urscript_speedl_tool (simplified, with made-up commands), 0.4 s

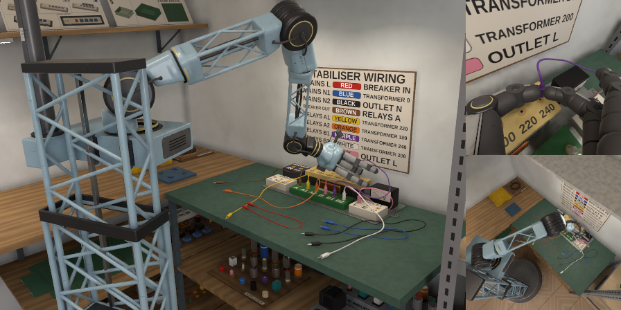R 452 543 1534, 88 47 4, 6 -3 -100, 3, tips 0 -16 159, 30 92 177, 0 10 161, -30 92 177. Camera 1505, -1 29 96, 100 5 0

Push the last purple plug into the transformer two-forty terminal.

speedl(in_tool([-0.003, 0.001, 0.005, 0.05, 0.06, 0.09]), a=5)
rq_move(255)
set_thumb([0.000, 0.000, 0.000])
set_index([0.000, 0.000, 0.000])
set_middle([0.000, 0.000, 0.000])
set_ring([0.000, 0.001, -0.002])
